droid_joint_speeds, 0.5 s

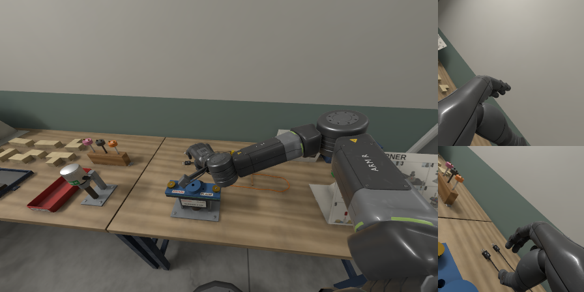R joints 96 34 -110 120 16 -66 97, 507 -38 1011, 45 12 -88, 85 25 47, 38, tips 15 20 124, 23 73 125, 6 73 125, -10 41 66, -21 39 59. L joints 25 119 34 141 -114 50 -20, 333 186 1447, 70 -70 -8, -71 -68 -19, 96, tips 15 12 123, 21 -106 124, 4 -106 125, -13 -107 122, -28 -104 102. Torso joints 326. Base. Head -15 38. Camera 83 -21 1429, 75 -21 -63, -26 -97 1

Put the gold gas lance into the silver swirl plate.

[0.15, 0.44, -0.23, -0.31, 0.01, 0.80, -0.21, 0.60, 0.000, 0.000, 0.000, 0.000, 0.000, 0.000, 0.000, 0.000, 0.000, 0.000, 0.000, 0.000, 0.000, 0.000, 0.000, 0.00, 0.00, 0.00, 0.00, 0.00, 0.00, -0.01, 0.00, 0.000, 0.000, 0.000, 0.000, 0.000, 0.000, 0.000, 0.000, 0.000, 0.000, 0.000, 0.000, 0.000, 0.000, 0.000, -0.001, 0.000, 0.000, 0.000, 0.00, 0.00]
